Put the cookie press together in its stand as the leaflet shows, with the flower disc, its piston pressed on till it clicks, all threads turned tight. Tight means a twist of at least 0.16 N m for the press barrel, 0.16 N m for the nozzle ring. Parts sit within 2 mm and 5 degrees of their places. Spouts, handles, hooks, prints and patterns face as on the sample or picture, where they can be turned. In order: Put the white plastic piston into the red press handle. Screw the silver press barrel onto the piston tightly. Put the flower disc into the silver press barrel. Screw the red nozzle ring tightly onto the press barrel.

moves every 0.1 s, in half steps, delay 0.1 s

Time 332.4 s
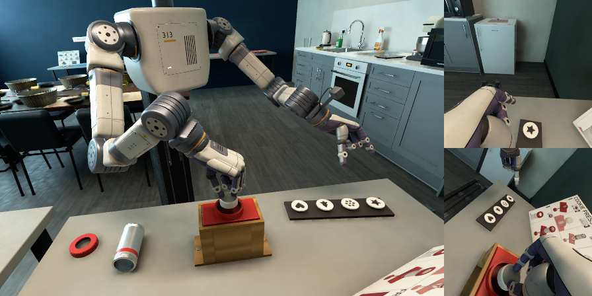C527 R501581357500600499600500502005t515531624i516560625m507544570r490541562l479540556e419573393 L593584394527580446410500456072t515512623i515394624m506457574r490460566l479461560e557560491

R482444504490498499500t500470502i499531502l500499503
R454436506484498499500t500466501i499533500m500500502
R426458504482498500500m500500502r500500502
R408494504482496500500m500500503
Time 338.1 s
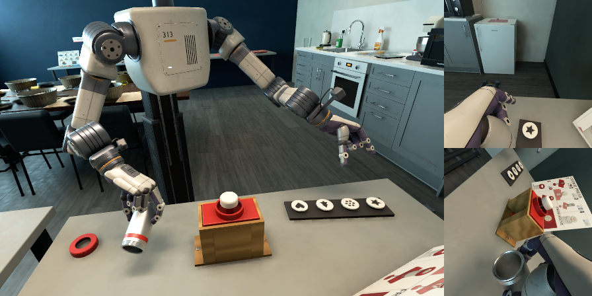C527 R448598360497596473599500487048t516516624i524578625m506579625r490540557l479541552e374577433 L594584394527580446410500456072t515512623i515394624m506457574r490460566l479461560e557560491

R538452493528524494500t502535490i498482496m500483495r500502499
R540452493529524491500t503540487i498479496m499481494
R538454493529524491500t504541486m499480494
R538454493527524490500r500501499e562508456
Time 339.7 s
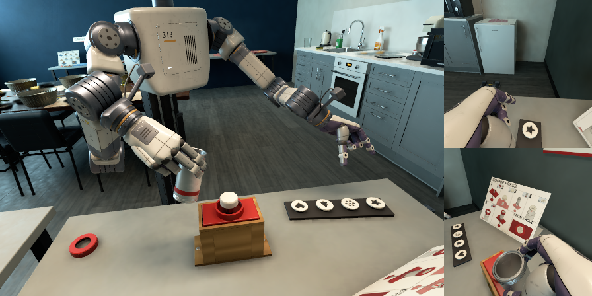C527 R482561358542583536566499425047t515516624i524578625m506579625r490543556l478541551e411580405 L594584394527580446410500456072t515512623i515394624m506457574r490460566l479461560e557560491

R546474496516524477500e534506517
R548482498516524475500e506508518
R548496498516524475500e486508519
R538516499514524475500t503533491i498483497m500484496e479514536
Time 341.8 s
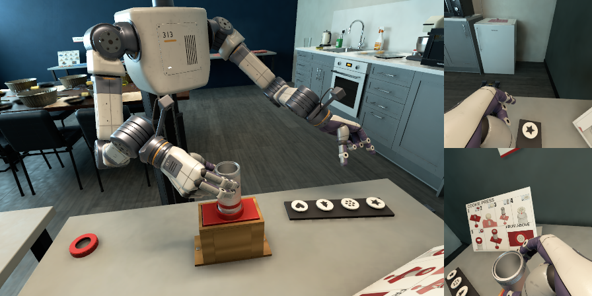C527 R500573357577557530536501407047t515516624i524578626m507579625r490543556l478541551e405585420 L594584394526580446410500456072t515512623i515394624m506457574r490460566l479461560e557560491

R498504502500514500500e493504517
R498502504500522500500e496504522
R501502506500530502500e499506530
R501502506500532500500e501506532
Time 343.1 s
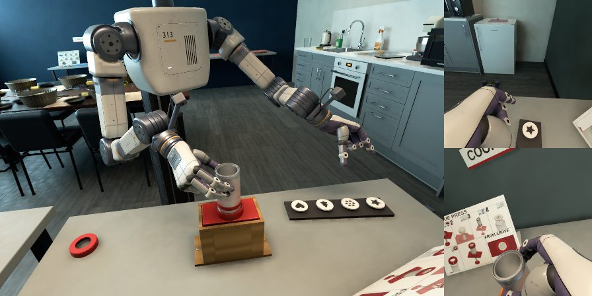C527 R500574358582557502502501400048t516516624i524578626m506579625r490543556l478541551e405587430 L594584394526580446410500456072t515512623i515394624m506457574r490460566l479461560e557560491

Rt500496500i500504500m500504500
R502498500499498506500t500489499i500510499m500510500r500499502l500499501e494496478
R502494500497496514500m500510500r500497503l501497503e490492459
R502492498496492522500t500495500i500504500m500504500r500498506l500498505
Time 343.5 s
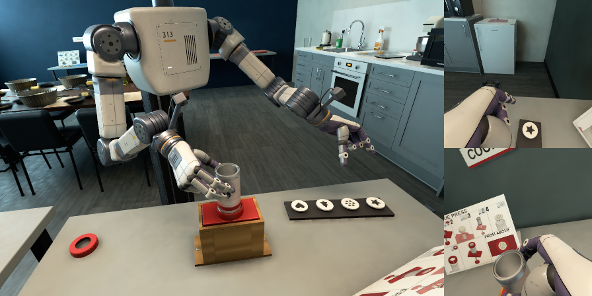C527 R500574358581558503503501400059t515510624i524584626m506584626r490543556l478541551e404586428 L594584394527580446410500456072t515512623i515394624m506457574r490460566l479461560e557560491

R504490498494490529500m500499500r500499504
R506490499493488533500t500502501l500500502
R506490499493488535500r500500502l501500502
R506492499493488535500t500501500
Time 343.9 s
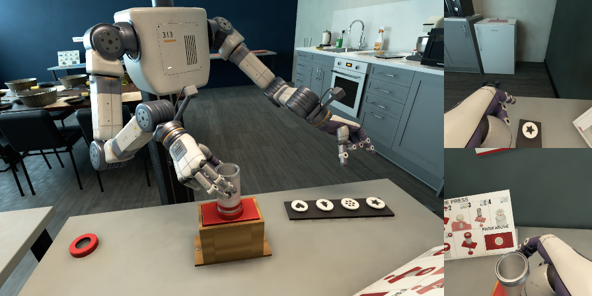C527 R500573358568573505510498400068t515505624i524588626m506588626r490540561l478539556e405584417 L594584394527580446410500456072t515512623i515394624m506457574r490460566l479461560e557560491

R506492499493488533500r500500502
R506492499493490533500r500500502l500500502
R506492499493490533500r500500502
R506492499493488533500r500500502
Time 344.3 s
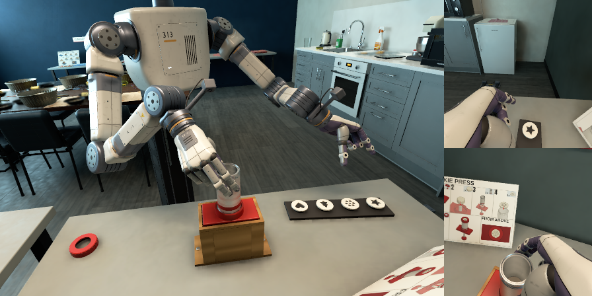C527 R500572358548588505518496402066t515506625i524588626m506588626r490540564l479539558e410580405 L594584394527580446410500456072t515512623i515394624m506457574r490460566l479461560e557560491

R506492499493488535500l500500501
R506492499493488535500
R506492501495488533500
R506494501495488533500
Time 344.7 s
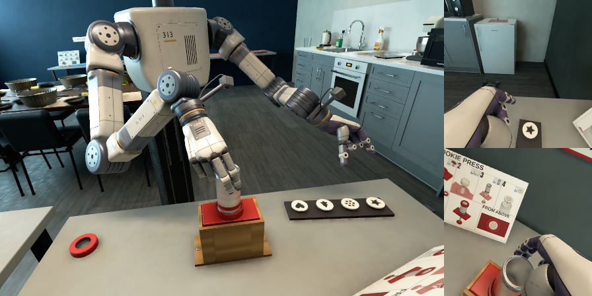C527 R501570357525597504527497404066t515506624i524588626m506588626r490540566l478539559e417574396 L594584394527580446410500456072t515512623i515394624m506457574r490460566l479461560e557560491

R506494499495490531500
R506496499494492525500
R504498500495490516500t500503500i500497500m500497500
R502498502497472508500t500506500i499498500
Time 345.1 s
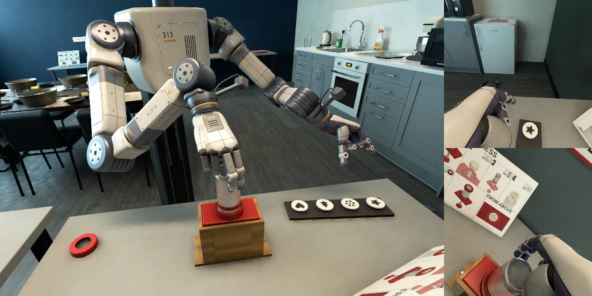C527 R501569357503600501535500406066t515506624i524588626m506588626r490540566l478539559e424569389 L594584394527580446410500456072t515512623i515394624m506457574r490460566l479461560e557560491

R500498500500448502500t500502500i500498500e460486479
R498500500502420500500t500508500i499497500m500495499r500500499l501500499
R498502500502400500500t499499500i500499500m500500499r500500501l501500500
R500500500500392498500m500501500r500500501
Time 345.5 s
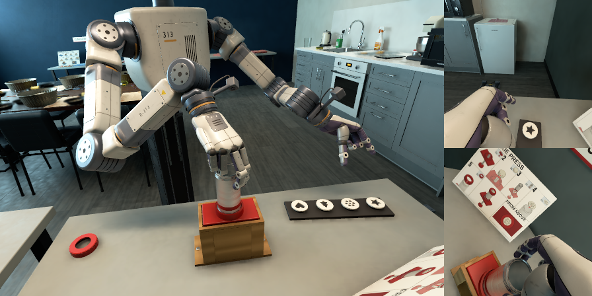C527 R501569357499600500565501424058t516511625i524585626m506584625r490540566l479539559e417566385 L594584394526580446410500456072t515512623i515394624m506457574r490460566l479461560e557560491

R500498498500388498500l500500501
R500498498502390498500t500498500
R502498500502390498500e511466469
R502500500502390498500
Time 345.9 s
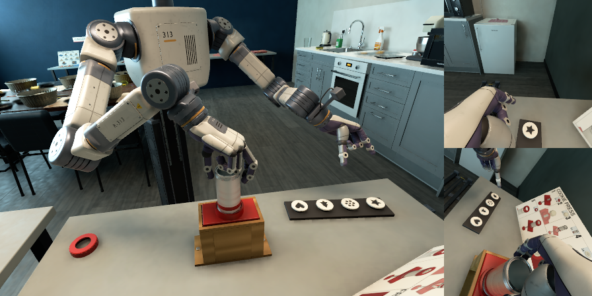C527 R501569357498600499600502493060t515509625i524585626m506585625r490540566l479539560e409559378 L594584394527580446410500456072t515512623i515394624m506457574r490460566l479461560e557560491

R502500500502390498500
R502498500502390498500
R502498502502388500500e569440466
R502500502500388500500e563416458
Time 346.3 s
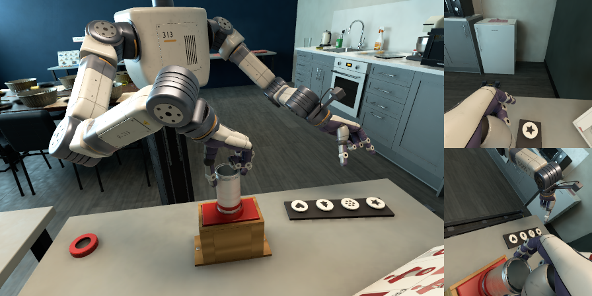C527 R501569357500600500574500567061t515509625i524585626m506585625r490540566l479539560e419551371 L594584394527580446410500456072t515512623i515394624m506457574r490460566l479461560e557560491

R500500498500388500500e559398459
R498500498500390500500e564398468
R500498500500392500500e569408484
R500500500500394500500e568414494
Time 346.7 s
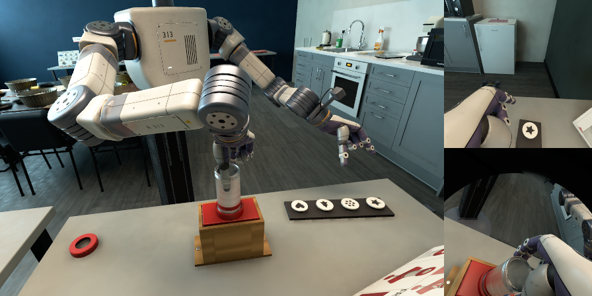C527 R501569358500600500502500600061t515509625i524585626m506585625r490540566l479539560e432532364 L594584394527580446410500456072t515512623i515394624m506457574r490460566l479461560e557560491

R500500500500396500500e564412498
R500502500500402500500e552418504
R498502500500406500500t500503500i500498500m500496500e543432506
R498502500500422500500t500504500i500496500m500495500e531454507
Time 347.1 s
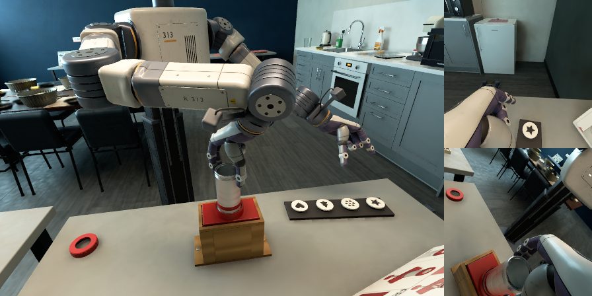C527 R501569357500600500434500575061t515509625i524585626m506585625r490540566l479539560e445514363 L594584394527580446410500456072t515512623i515394624m506457574r490460566l479461560e557560491

R500500500500442500500t500504500m500495500e521464506
R500500500500468500500t500504500i500496500m500495500
Rt500504500i500495500m500499500
R500502498500516500500t500502500i500499500m500499500
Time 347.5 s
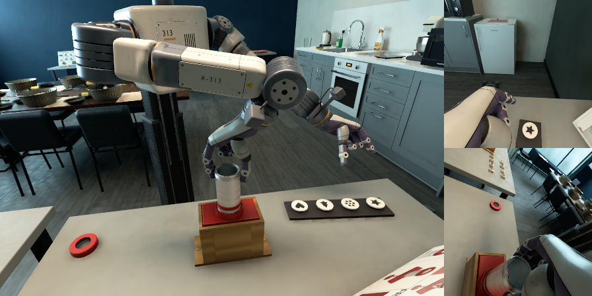C527 R501569358501600500408501540052t515513625i524581626m506580625r490540566l479539560e449506364 L594584394526580446410500456072t515512623i515394624m506457574r490460566l479461560e557559491

R500502498500544500500t501512498i500495499m500494498r500500498l500501498
R500502500500574500500t502521496i499491498m500489497r500500497l501500497e479510492
R500502500500594500500t502524495i499488498m499487497l501500497
R500500500502604500500t502525495i499487498m499485497r500500497l501500497
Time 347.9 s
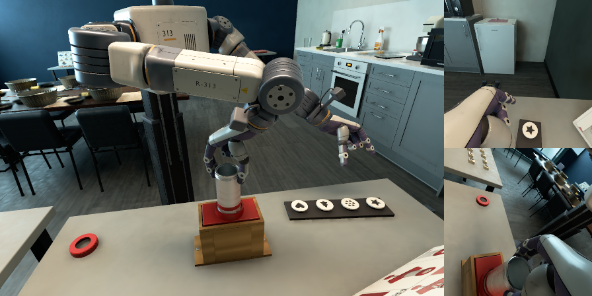C527 R501569357500600500423501564048t515516624i524579625m507579625r490540565l479539558e447507363 L594584394526580446410500456072t515512623i515394624m506457574r490460566l479461560e557559491

R500502500502606500500t502523495m499486497r500500497e430512478
R500502500500608500500t501521496i498489498m500487497r500500497l500500498
R500500500500608500500t501518497i498491499m500490498r500500497l500500498
R500502500500608498500t501516497i499492499m500491498l500500498e398500483
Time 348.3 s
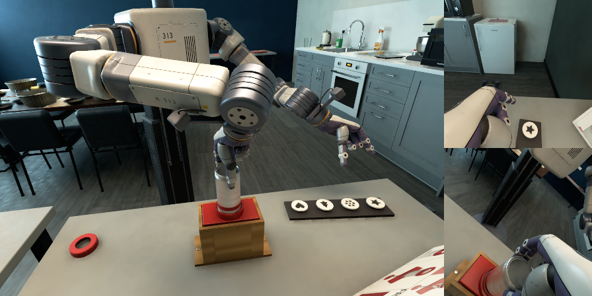C527 R501569357500600500499500600047t515516624i524578625m506578625r491540561l479539555e428510358 L593584394526580446410500456072t515512623i515394624m506457574r490460566l479461560e557561491

R500502500500608498500t501515498i499493500m500492499r500500497l500501498
R500502500500608500500t501514498i499494499l500501498
R502502500500606500500t501513498r499501498e410486502
R502502500500600498500i499494499m500493498l500501499
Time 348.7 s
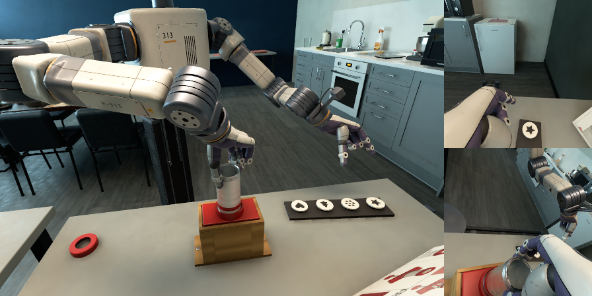C527 R501569357500600499562501579048t515515624i524578625m506578625r491540558l479540552e412509357 L593584394526580446410500456072t515512623i515394624m506457574r490460566l479461560e557560491

R500502500500588498500
R500502500500582498500r500501499l500501499e460468503
R502502500500574500500t501516498i499493500m500492499
R500502500502570500500t501518497i499492499m500491498r500502499
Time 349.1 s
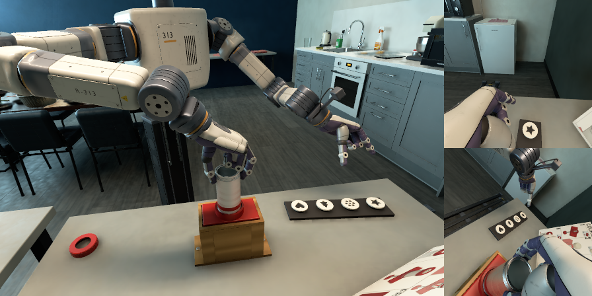C527 R501570357500600499597501523048t515515624i524578625m506578625r490541557l478541551e399504358 L594584394526580446410500456072t515512623i515394624m506457574r490460566l479461560e557560491

R500502500502568500500t501519497m500490498e490504501
R500504502500572500500t502517498m500491498e496536500 Le500500500
R502502500500580500500i499493499e508558501
R502502498500588500500t503515498i499494499
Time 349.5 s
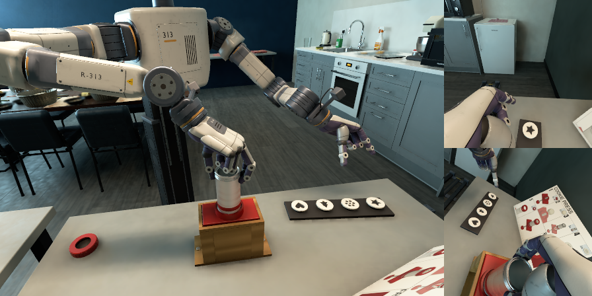C527 R501570358500600500596500473047t514515624i523577625m506578625r490543556l478542551e397504358 L594584394526580446410500456072t515512623i515394624m506457574r490460566l479461560e557560491

R502504498500598500500m500492498
R502502500500604500500t502514498
R502502500500602502500
R502502500500590502500t501509499i500497500m500495499
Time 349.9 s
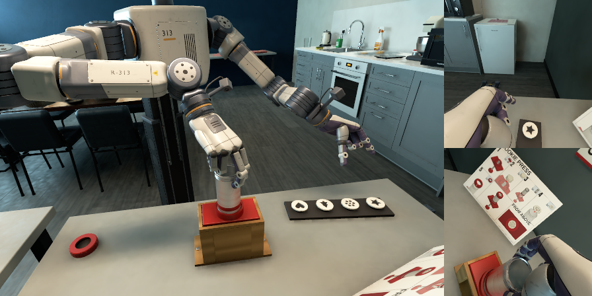C527 R501570357500600500559500419048t514515624i523577625m506578625r490543556l478542551e405512358 L593584394527580446410500456072t515512623i515394624m506457574r490460566l479461560e557559491

R502502500498568502500t501502500i500499500m500499500
R500502500498546502500t501499500i500502500m500502500e550506502
R500502500500522502500t501496500i500504500m500504500
Rt501494500i500507500m500506500r500499501l500499501
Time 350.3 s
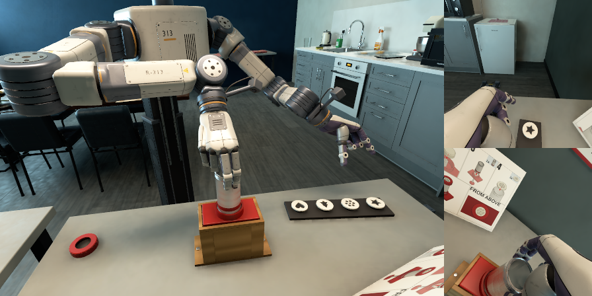C527 R501570357501600500512499401050t514513624i524578625m506579625r490543556l478542551e418515358 L594584394527580446410500456072t515512623i515394624m506457574r490460566l479461560e557560491

Rm500505500r500499502
Rt501498500i500503500m500503500r500498506l501498505
Rr500499504l501499504
Rr500498504
